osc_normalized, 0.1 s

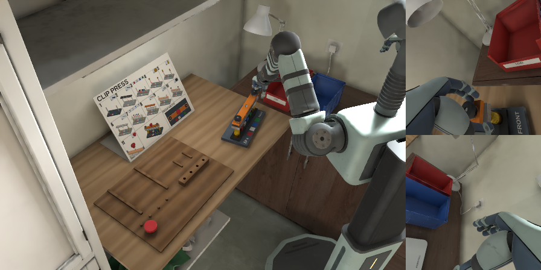R 428 -350 317, 0 0 -100, 100 0 0, 81, tips 13 -10 103, 18 89 104, 3 90 105, -11 90 102. L 576 140 136, 1 -1 -100, -100 8 -1, 44, tips 13 -12 104, 20 -68 105, 6 -71 106, -9 -34 55. Base. Camera -574 757 1091, 70 -21 -69, -30 -96 0

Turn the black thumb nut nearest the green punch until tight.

[0.000, 0.000, 0.000, 0.000, 0.000, 0.000, -1.00, 0.000, 0.000, 0.000, 0.000, 0.000, 0.000, 0.000, 0.000, 0.000, 0.000, 0.000, 0.000, -0.037, 0.021, 0.001, 0.000, 0.000, 0.000, 0.01, 0.000, 0.000, 0.000, 0.000, 0.000, 0.000, -0.001, 0.011, -0.002, 0.000, 0.000, 0.000, 0.000, 0.000, 0.000]
